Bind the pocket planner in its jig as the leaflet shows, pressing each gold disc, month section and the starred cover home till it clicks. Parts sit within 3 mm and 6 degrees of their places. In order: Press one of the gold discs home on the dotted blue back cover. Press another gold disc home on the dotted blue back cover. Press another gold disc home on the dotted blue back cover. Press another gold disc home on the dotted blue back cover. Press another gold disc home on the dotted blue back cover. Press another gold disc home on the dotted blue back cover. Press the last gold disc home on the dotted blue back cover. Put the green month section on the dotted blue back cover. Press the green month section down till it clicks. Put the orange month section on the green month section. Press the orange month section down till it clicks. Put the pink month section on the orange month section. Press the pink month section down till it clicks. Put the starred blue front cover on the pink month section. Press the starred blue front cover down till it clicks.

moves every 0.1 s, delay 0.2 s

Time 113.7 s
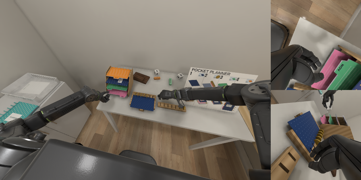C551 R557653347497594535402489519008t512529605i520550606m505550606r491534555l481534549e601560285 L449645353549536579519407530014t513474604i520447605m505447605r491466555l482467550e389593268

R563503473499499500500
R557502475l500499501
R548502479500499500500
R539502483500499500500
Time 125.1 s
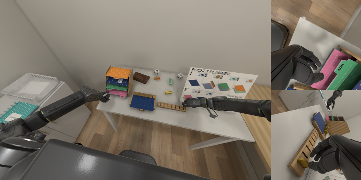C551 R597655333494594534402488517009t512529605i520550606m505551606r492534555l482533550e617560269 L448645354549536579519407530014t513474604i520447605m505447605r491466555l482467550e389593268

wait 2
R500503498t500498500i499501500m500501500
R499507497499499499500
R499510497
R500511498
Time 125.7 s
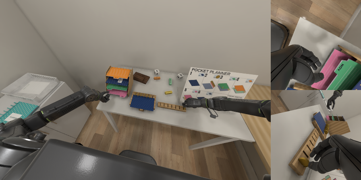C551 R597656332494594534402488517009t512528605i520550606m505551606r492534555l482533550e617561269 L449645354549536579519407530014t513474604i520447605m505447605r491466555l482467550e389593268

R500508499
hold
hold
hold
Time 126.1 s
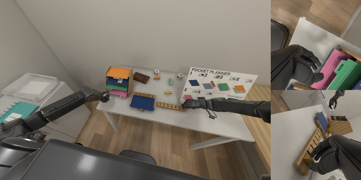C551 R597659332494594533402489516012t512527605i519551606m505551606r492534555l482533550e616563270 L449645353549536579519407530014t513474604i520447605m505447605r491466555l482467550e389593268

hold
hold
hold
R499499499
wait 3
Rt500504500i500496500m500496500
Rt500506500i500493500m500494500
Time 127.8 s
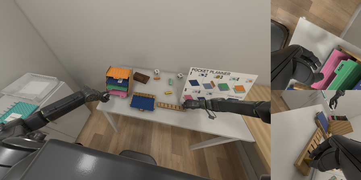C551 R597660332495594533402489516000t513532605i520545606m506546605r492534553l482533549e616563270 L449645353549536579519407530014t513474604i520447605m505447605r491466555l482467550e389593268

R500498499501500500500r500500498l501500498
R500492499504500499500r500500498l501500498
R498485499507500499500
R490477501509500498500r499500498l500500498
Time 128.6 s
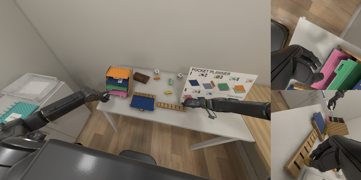C551 R594653333497591542402489516000t512532605i519545606m505545605r492534549l482533545e619559266 L448645354549536579519407530014t513474604i520447605m505447605r491466555l482467550e389593268

R437501527496500501500
R436502527496500501500
R435502527496500501500r500501499l500501499
R435501527497500501500
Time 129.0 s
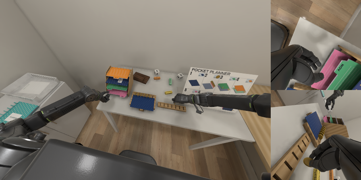C551 R578652340497591541402489516000t512532605i519545606m505545605r492535548l482534544e614558273 L449645354549536579519407530014t513474604i520447605m505447605r491466555l482467550e389593268

R436501527497500501500
R440501525497500501500
R445501523497500501500
R454501519497500501500
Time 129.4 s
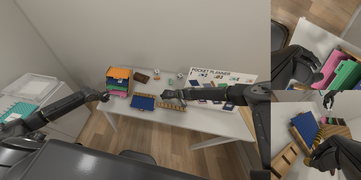C551 R558653349496593537402489516000t512532605i519545606m505545605r492535547l482535543e602560284 L449645353549536579519407530014t513474604i520447605m505447605r491466555l482467550e389593268

R463501515
R476500509499500501500
hold
hold
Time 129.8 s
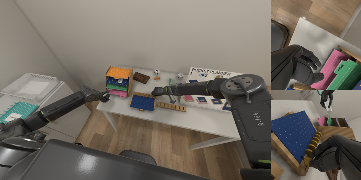C551 R541653356495594533402489516000t512532605i519545606m505545605r492535547l482535543e589561292 L449645353549536579519407530014t513474604i520447605m505447605r491466555l482467550e389593267

hold
hold
hold
hold
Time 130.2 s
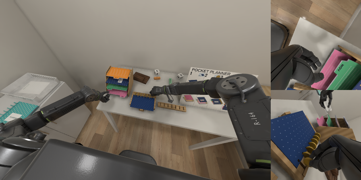C551 R539653357494594533402488516000t512532605i519545606m505545605r492535547l482535543e587562293 L449645353549536579519407530014t513474604i520447605m505447605r491466555l482467550e389593267

hold
R502500499
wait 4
R500502498500503500500
R500505497500505500500
R500508497500505500500
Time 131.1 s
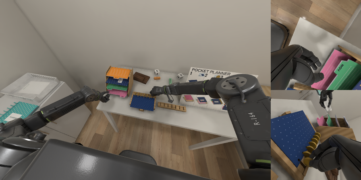C551 R539654357494594533402488516000t512532605i519545606m505545605r492535547l482535543e587562293 L449645353549536579519407530014t513474604i520447605m505447605r491466555l482467550e389593267

R501509498
R501509499
R500509499
R500508499
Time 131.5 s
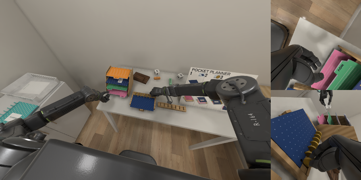C551 R539655357496594533403489520000t512532605i519545606m505545605r492535547l482535543e587564293 L449645353549536579519407530014t513474604i520447605m505447605r491466555l482467550e389593267

R500506499
R501504499i498489496m500493497r500501499
R501502498
R501500499
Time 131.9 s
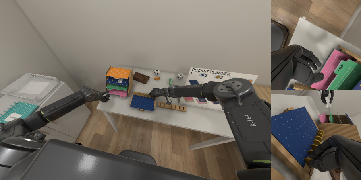C551 R539658357496594533403488521000t512533604i519545606m505545605r492535547l482535543e587566293 L449645353549536579519407530014t513474604i520447605m505447605r491466555l482467550e389593267

R501497498
hold
R501497498
hold
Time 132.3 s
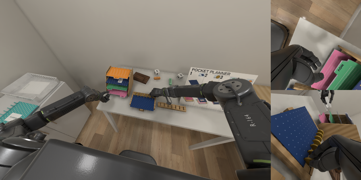C551 R539658357496594534403488521000t512533604i520545606m505546605r492536547l482535543e587566293 L449645354549536579519407530014t513474604i520447605m505447605r491466555l482467550e389593268

hold
hold
hold
R501500499t501509497i499494498m500496498
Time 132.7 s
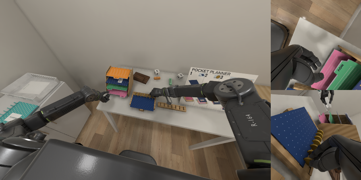C551 R539658357496594533403488521000t512533604i520545606m506546606r492536547l482535543e587566293 L449645353549536579519407530014t513474604i520447605m505447605r491466555l482467550e389593267

R501501499t500499500i500499500m500499500
Ri500501500m500501500
R500501499t500499500i499502500m500502500 L501499499
Rt500498500i500502500m500502500 L503501503
R501499499t500498500i500506501m500503500 L506502508e507505510
R501492499t500497500i500506500m500503500 L509504513e510506515
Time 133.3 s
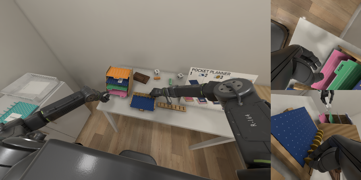C551 R539658357496594533403488521003t512530605i520546606m506547606r492536547l482535543e587566293 L449645353549536579519407530014t513474604i520447605m505447605r491466555l482467550e389593268

R503483498i500508499 L510504516e511506517
R512472492501500501500t500500499i500506499 L511505516e512505518
R521466486501500503500t500501500i500503499r500499501l500500502 L511504516e512504518
R526468483i501500499r500498505l500498504 L510504514500500500500e512504517
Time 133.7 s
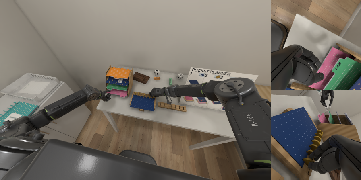C551 R539656357496594533403489521009t512528605i519549607m506550606r492536547l482535543e587564293 L451646357549536579519407530014t513474604i520447605m505447605r491466555l482467550e392595271

R525475484501500504500r500499504l501497504 L509503512
R518485489r500499506l501498504 L507502508
Ri500499500l500500502
Rm499499499r500499504l500500502
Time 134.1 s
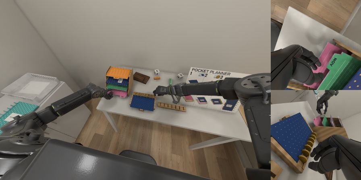C551 R545648353494594535403486521010t512528605i520551606m506551606r492535549l482534546e596557288 L453648362549536579519407530014t513474604i520447605m505447605r491466555l482467550e395596276

R501499498500499500500
Rl500500501
Rl500500501
Rt504502500i501504501m500501501
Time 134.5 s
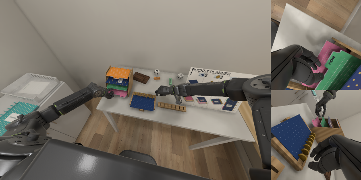C551 R548645352492593535404484521009t512529605i520550605m505550605r492534555l482533549e599555287 L455649363549536579519407530014t513474604i520447605m505447605r491466555l482467550e396597277

Rt523511497i502520502m501513504r500499506l501500502
Rt538525486i503547494m501541504r498507528l500500513
Rt538538473i503555484m500564491r495541545l493520534
Rt519545464i500547478m498559482r492578528l484554531
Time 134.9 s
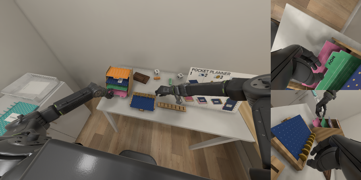C551 R548645352492593535403484520013t525533604i521561607m505557608r492533558l482533551e599555287 L455649363549536579519407530014t513474604i520447605m505447605r491466555l482467550e396597277

R500499499t500538467m498539479r493578503l484568509
Rt494522480i499512490m498515489r499549485l487549492
Rt494507494i498501500m499503497l496520489
Rt498494505i494482514m499482511r502496502l499502498
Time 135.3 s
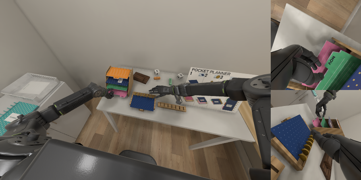C551 R548645352492593535403484520025t555582565i522616587m504623592r484609593l467589583e599555287 L455649363549536579519407530014t513474604i520447605m505447605r491466555l482467550e396597277

Rt494482512i491454523m500442513r502464514l502486508
Rt485471511i494434517m501419486r505428499l510451507
Rt474463502i498442506m502433464r506427468l515437483
Rt474468494m502467462r504453459l513452466
